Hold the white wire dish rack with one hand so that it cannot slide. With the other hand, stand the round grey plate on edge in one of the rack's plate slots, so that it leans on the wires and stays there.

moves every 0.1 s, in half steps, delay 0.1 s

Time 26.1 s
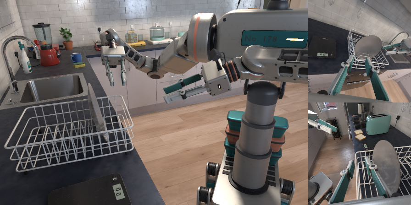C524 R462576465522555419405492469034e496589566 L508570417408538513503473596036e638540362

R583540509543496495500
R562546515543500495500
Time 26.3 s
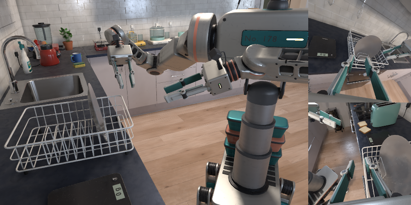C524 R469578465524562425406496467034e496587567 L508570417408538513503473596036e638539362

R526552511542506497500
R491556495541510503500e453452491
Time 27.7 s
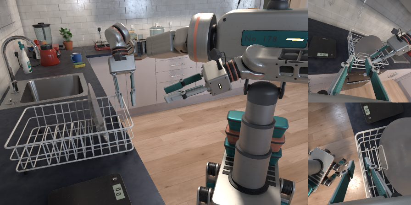C524 R467593452511592462404500473034e471564555 L508570416408538513503473596036e638540362

R504540485
R506550479500500500497
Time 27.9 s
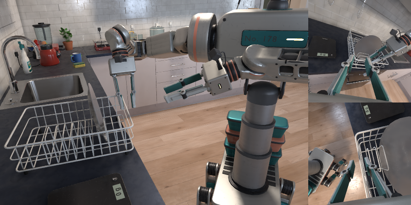C524 R468595451511592462404500473031e471564555 L508570417408538513503473596036e638540362

R508550479
R507544483
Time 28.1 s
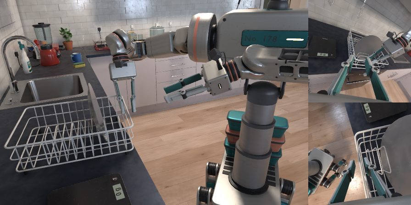C524 R468601449511592462404500473030e471565554 L508570417408538513503473596036e638540362

R503528488
hold
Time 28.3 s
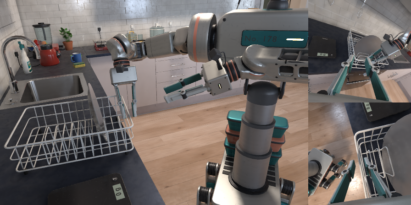C524 R469604448511592462404500473030e471565554 L508570417408538513503473596036e638540362

hold
R500500500
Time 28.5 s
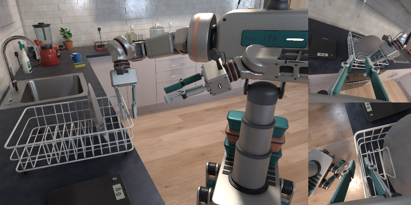C524 R469605448511592462404500473030e471565554 L508570417408538513503473596036e638540362

R500500500500500500470
hold
hold
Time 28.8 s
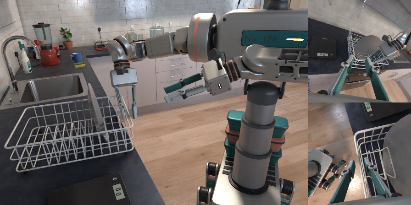C524 R469605448511592462404500473021e471565554 L508570417408538513503473596036e638540362

hold
hold
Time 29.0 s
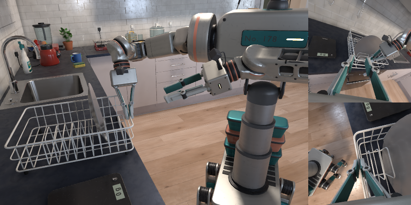C524 R469605448511592462404500473005e471565554 L508570417408538513503473596036e638540362

hold
hold
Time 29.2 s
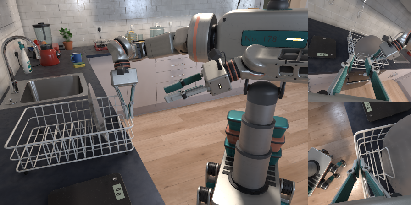C524 R469605448510592462404498472005e471565554 L508570417408538513503473596036e638540362

R491500502
R477500500
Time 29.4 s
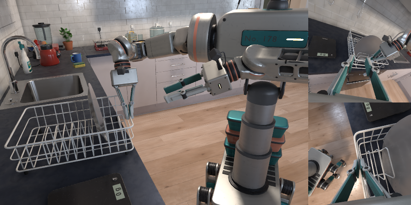C524 R469605448509592462404498472005e471565554 L508570417408538513503473596036e638540362

R452500499
R428500499
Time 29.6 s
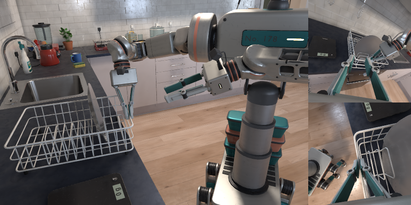C524 R468605447510592461404499472005e471565554 L508570416408538513503473596036e638540362

R409500500
R404502500
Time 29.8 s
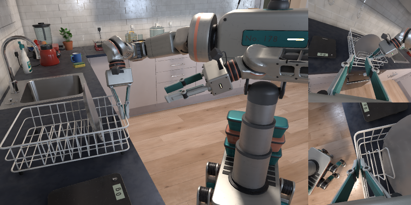C524 R462604447511592461404499472005e470565553 L508570417408538513503473596036e638540362

R405500507
R407500507502502499500
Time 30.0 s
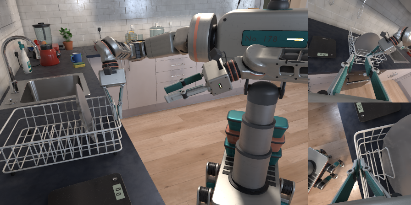C524 R454604448511592461404500471006e469564552 L508570417408538513503473596036e638540362

R404500509502502501500
R410500510503500497500
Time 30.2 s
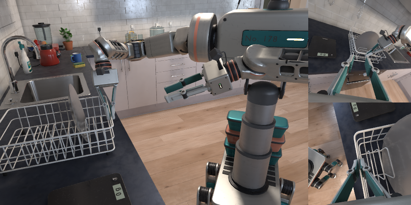C524 R447604448511592461404499471005e468563551 L508570417408538513503473596036e638540362

R421500509
R440500508
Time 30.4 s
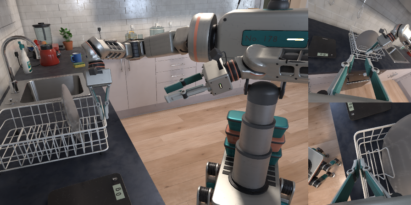C524 R442604449511592461405498470005e467563550 L508570417408538513503473596036e638540362

R463500504501502496500
hold
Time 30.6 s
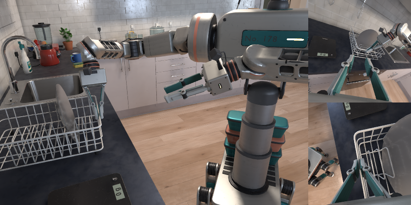C524 R438604449511592461405498470005e467562549 L508570417408538513503473596036e638540362

R485500502
R489500501
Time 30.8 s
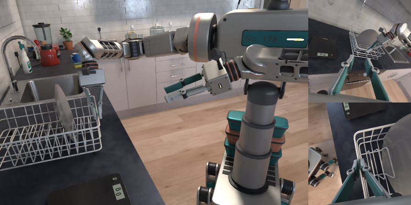C524 R437605449511592461405499469005e466562549 L508570417408538513503473596036e638540362

hold
R496500501503502497530
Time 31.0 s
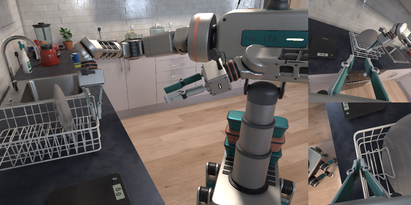C524 R436605449511592461405499469005e466561549 L508570417408538513503473596036e638540362

hold
hold
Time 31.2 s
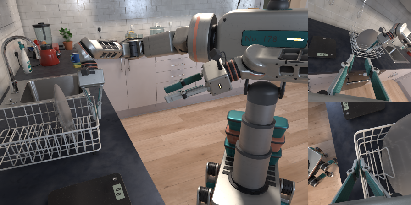C524 R436605449511592461405499470008e466561548 L508570417408538513503473596036e638540362

hold
hold
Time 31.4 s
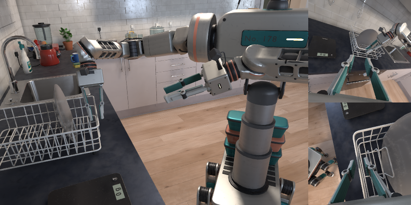C524 R436605449512592462405500470036e466561548 L507570417408538513503473596036e638540362

hold
R499498502
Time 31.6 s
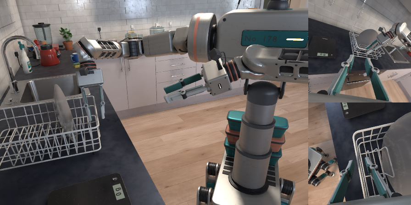C524 R436605449512592462405500470036e466560548 L508570417408538513503473596036e638540362

R498484508
R496466513
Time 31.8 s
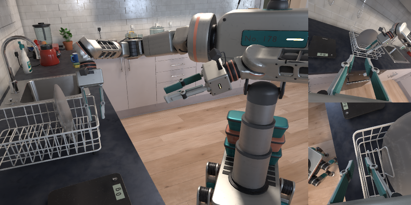C524 R436604450512592462405500470036e466560548 L508570417408538513503473596036e638540362

R494442523
R489424530
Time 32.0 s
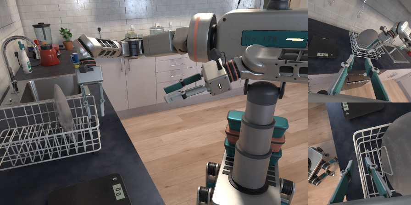C524 R435600451512592462405500470036e466560548 L508570417408538513503473596036e638540362

R487408538
R486400542
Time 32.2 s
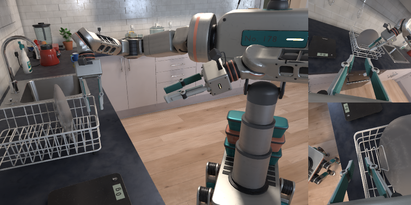C524 R434592454512592462404500470036e466560549 L508570417408538513503473596036e638540362

R486394544
R486394544
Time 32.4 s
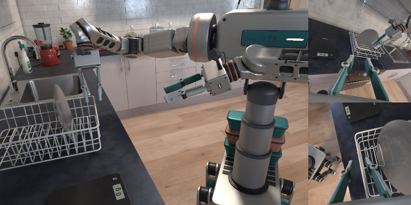C524 R433585457512592462404500470036e466559549 L508570417408538513503473596036e638540362

R487404538
R489420532
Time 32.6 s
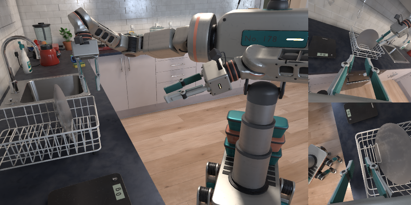C524 R432576461512592462404500470036e465557549 L508570417408538513503473596036e638540362

R495448519
hold
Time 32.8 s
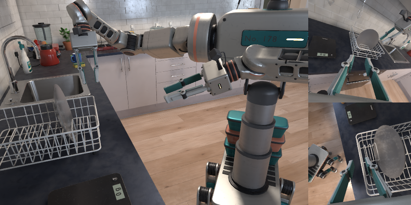C524 R431570464512592462404500470036e465555548 L508570417408538513503473596036e638540362

R499492502
hold
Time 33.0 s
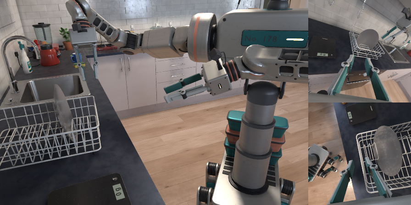C524 R431568464512592462405500470036e464553547 L508570417408538513503473596036e638540362

hold
hold
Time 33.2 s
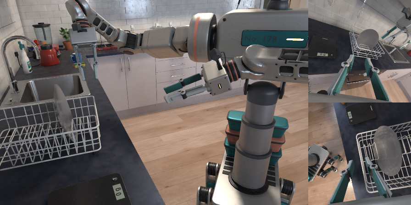C524 R431568464512592462405500470036e464553547 L508570417408538513503473596036e638540362

hold
hold
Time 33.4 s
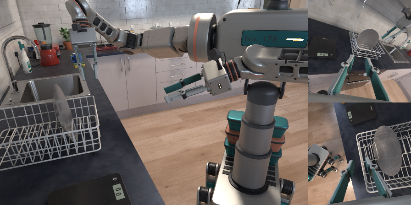C524 R431568465512592462405500470036e464553547 L508570417408538513503473596036e638540362

hold
hold
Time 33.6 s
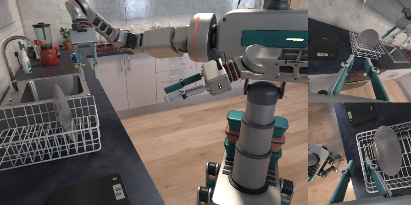C524 R431568464512592462405500470036e464553547 L508570417408538513503473596036e638540362

hold
hold
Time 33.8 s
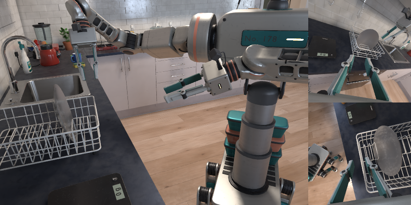C524 R431568464512592462405500470036e464553547 L508570417408538513503473596036e638540362

done
